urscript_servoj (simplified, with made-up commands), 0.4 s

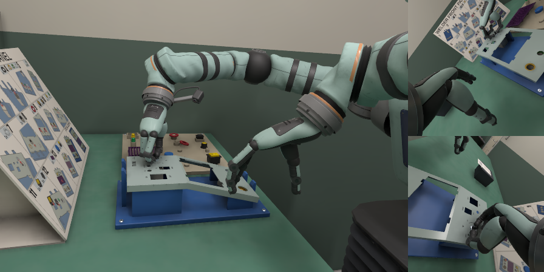R joints 109 56 -82 70 141 -68 -21, 672 -124 60, 0 -1 -100, 34 94 -1, 4, tips 15 26 90, 15 49 92, 5 37 59. L joints 126 59 -87 128 98 -95 125, 504 57 96, 4 0 -100, -100 7 -4, 81, tips 13 10 103, 17 -88 105, 3 -88 105. Torso joints 102. Base. Camera 661 447 294, -15 -94 -29, -99 13 7
right: servoj([1.8984, 0.9849, -1.4310, 1.2262, 2.4682, -1.1846, -0.3752])
right: rq_move(243)
right: set_thumb([0.015, 0.026, 0.090])
right: set_index([0.015, 0.049, 0.092])
right: set_middle([0.005, 0.037, 0.059])
left: servoj([2.2068, 1.0309, -1.5129, 2.2254, 1.7038, -1.6562, 2.1825])
left: rq_move(0)
left: set_thumb([0.013, 0.010, 0.103])
left: set_index([0.017, -0.088, 0.105])
left: set_middle([0.003, -0.088, 0.105])
set_torso([0.102])
set_base([0.000, 0.000, 0.0000])

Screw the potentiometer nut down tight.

right: servoj([2.2256, 1.0300, -1.9134, 1.5830, 1.7657, -0.8113, 0.9534])
right: rq_move(255)
right: set_thumb([0.015, 0.035, 0.086])
right: set_index([0.017, 0.040, 0.087])
right: set_middle([0.005, 0.037, 0.055])
left: servoj([2.1979, 1.0287, -1.5151, 2.2224, 1.6953, -1.6520, 2.1802])
set_torso([0.103])
set_base([0.000, 0.000, 0.0002])
